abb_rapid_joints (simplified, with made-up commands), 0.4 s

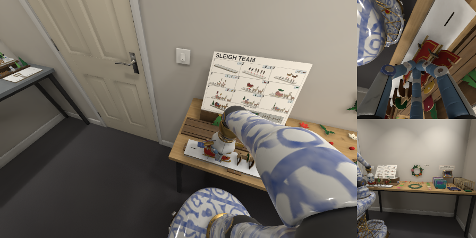R joints 24 -13 38 135 9 51 12, 332 87 75, 8 0 -100, 100 -5 8, 0, tips 0 -10 147, 5 4 146, -6 4 146. Torso joints 402. Base. Head 16 48. Camera 16 174 605, 65 19 -74, 28 -96 0
MoveAbsJ [23.9,-12.8,38.2,134.6,8.5,51.2,11.6], v10, fine, tool0;
g_MoveTo 0.3;
Set_thumb [0.0,-10.5,146.8];
Set_index [5.3,3.9,146.2];
Set_middle [-6.2,4.1,145.9];
Set_torso [401.6];
Set_base [0.0,0.0,0.0];
Set_head [16.5,47.7];

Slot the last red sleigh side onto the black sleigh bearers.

MoveAbsJ [23.9,-12.0,38.7,135.4,8.1,49.6,12.2], v20, fine, tool0;
g_MoveTo 0.0;
Set_thumb [0.0,-0.9,141.9];
Set_index [-5.1,-3.0,139.2];
Set_middle [3.9,-1.9,139.1];
Set_base [-0.1,-0.1,0.0];
